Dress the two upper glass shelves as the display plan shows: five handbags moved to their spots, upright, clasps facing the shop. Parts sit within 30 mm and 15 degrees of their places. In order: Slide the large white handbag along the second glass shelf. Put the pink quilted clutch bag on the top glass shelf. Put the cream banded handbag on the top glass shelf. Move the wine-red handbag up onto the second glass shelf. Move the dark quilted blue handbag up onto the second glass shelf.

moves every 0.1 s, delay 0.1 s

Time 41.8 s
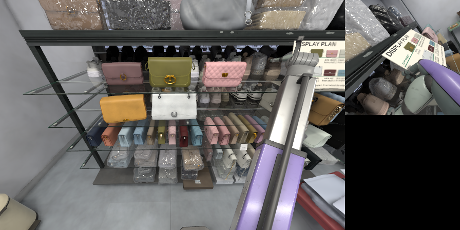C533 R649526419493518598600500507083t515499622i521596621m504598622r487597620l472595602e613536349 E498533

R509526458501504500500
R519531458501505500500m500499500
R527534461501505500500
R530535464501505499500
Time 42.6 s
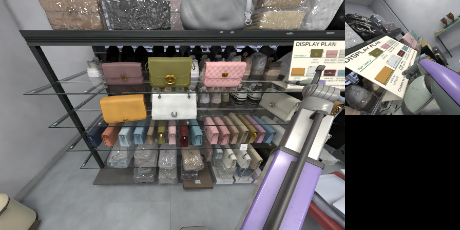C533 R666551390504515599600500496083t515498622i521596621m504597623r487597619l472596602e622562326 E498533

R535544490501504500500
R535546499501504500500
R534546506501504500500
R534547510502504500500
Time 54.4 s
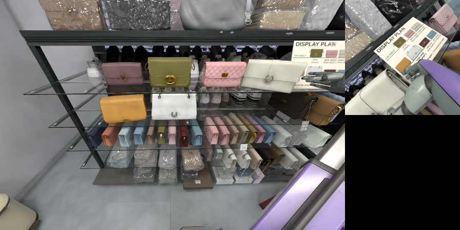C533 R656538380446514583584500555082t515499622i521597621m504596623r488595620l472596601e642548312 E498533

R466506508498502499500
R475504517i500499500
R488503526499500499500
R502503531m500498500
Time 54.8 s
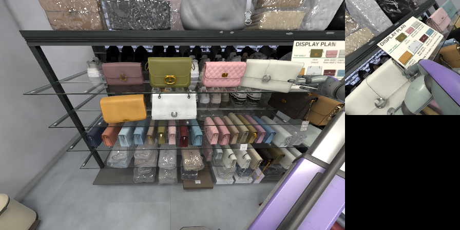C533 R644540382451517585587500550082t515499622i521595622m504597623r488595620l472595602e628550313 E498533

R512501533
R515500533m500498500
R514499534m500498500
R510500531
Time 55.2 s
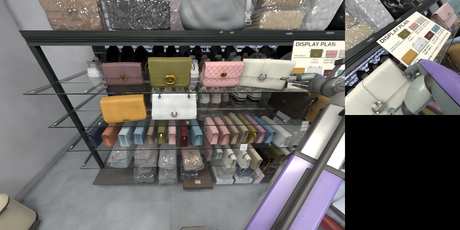C533 R648541396451517585586500550081t515499622i521594621m504595623r488595620l472595602e633550327 E498533

R508499526500500500500
R505500518
Rm500500501
R500499502
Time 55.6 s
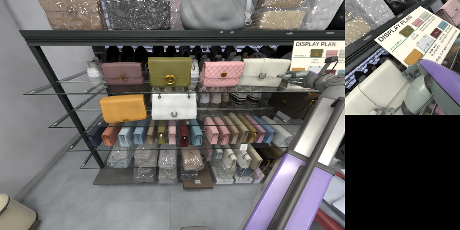C533 R651541405450518585586500551080t515499622i521594621m504594623r488595620l472595602e636549334 E498533

Rm500501500
hold
R499499498
R498496493499500497500m500501500
R495493487497499494500
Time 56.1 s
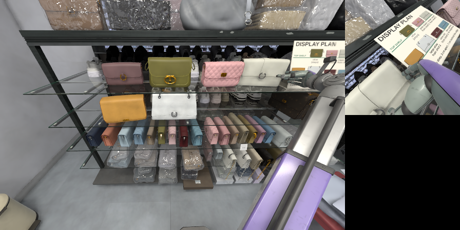C533 R651541405450518585586500550081t515499622i521594621m504595623r488595620l472595602e635549333 E498533

R492490486494498489500
R489489489492498485500
R488488493491497482500
R488488494490497482500
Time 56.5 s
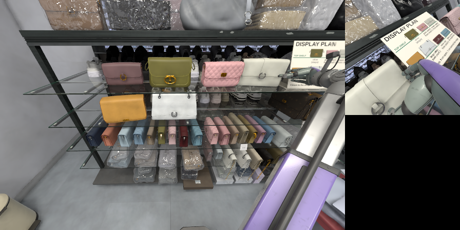C533 R648539401452530583585493552081t515499622i521594621m504595623r488595620l472595602e634543330 E498533

R489487495490497481500
R489487496491497481500
R489487498492497481500
R489488499492497481500
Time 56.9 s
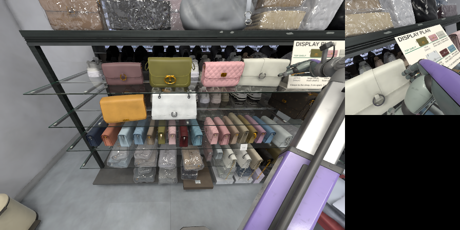C533 R644535398460552575579479557081t515499622i521594621m504595623r488595620l472595602e629533330 E498533

R489487500492498481500
R490487501492498481500t500501500
R490487502493498481500t500498501i500503500m500503500r500503500l500502499
R490488503493498480500t500501500i500500501m500499500r500500499l500499500
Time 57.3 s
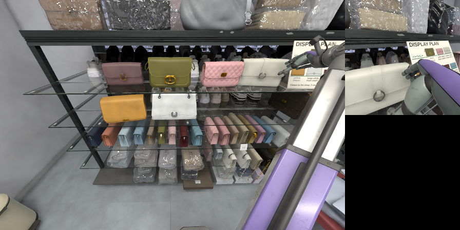C533 R640530398475570566569465563081t515500622i521595621m504595623r488595620l472595602e622523333 E498533

R490487504493499480500t500497500i500502499m500503500r500503500l500502499
R490487506493499480500t500497500i500502499m500503500r500503500
R490489509494499480500t500493500i500506498m500507500l500503499
R490490511494499480500t500499500i500501500m500501500r500501500l500501500
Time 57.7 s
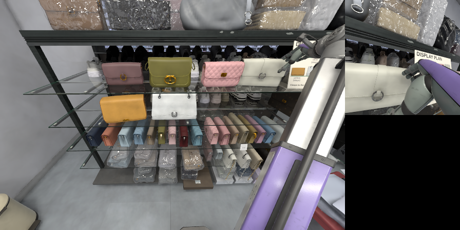C533 R637526400494581559557454568087t515497622i521598621m504599623r487599619l472597601e615516337 E498533

R490491514494498480500t500497500i500503499m500503500r500503500l500502499
R490492516494498480500t500496500i500504499m500504500r500503501l500504498
R488494520494498481500
R487496522493498481500r500502500
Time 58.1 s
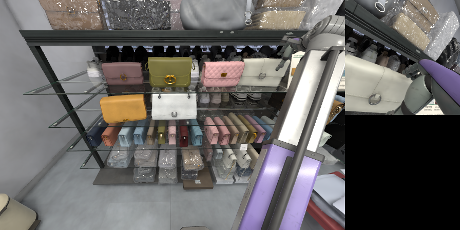C533 R634523406515584552542447574093t515492622i521602620m504604623r487603620l472600599e607513344 E498533

R486498526493498480500r500503499
R485500528494498480500
R484501529494497480500
R484502528494497482500
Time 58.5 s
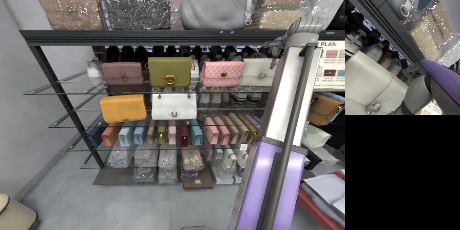C533 R630522415534583545528446579093t515490622i521603619m504605623r487605619l472602598e600513353 E498533

R487502523496497485500
R491501517497498489500
R495500509
hold
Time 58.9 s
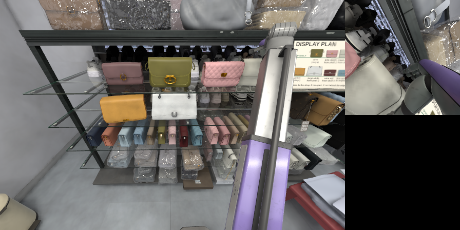C533 R626523424549577541513447584093t515490622i521603619m504605623r487606619l472602598e593515362 E498533

hold
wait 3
R501500499
hold
hold
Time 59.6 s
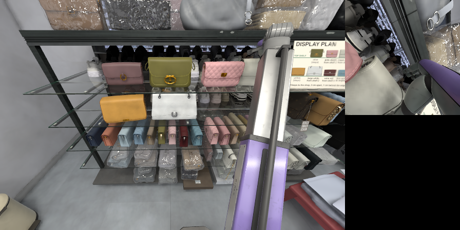C533 R626523425550577541512447584093t515490622i521603619m504605623r487606619l472602598e593515363 E498533

hold
R501502499497500500500t500502500i500499501m500498500r500498500l500499501
R501505499494500500500i500499500m500499500r500496500l500497502
R502510499490499499500t500511502i500495502m500497501
R503513500487499499500t500501500i500499500m500499500r500499500l500499500
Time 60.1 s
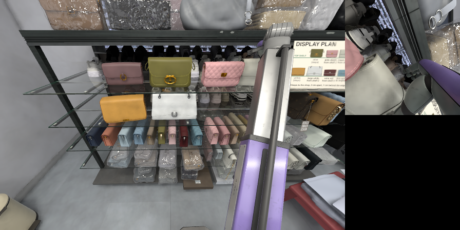C533 R626525425550579537512452587093t515492622i521603619m504604623r487603619l472600599e593514364 E498533

R503514500486499499500t500502500i500497501m500496500r500497500l500498501
R503513500486499499500t500500499i500497501r500497500l500498501
R502511499488499499500m500497499r500497500
R501508500491499500500t500505501i500497501m500499500
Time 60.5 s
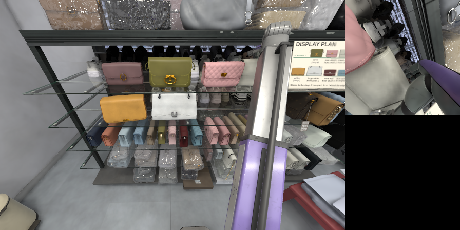C533 R627531424551583522510468594088t515496622i521598621m504600623r487599619l472598601e595512369 E498533

Rt501517501i500491502m500496500
Rt500501500i500499500m500499500
Rt500495499i500502500
R501499499t499494499i500498501m500499500r500498500l500501500
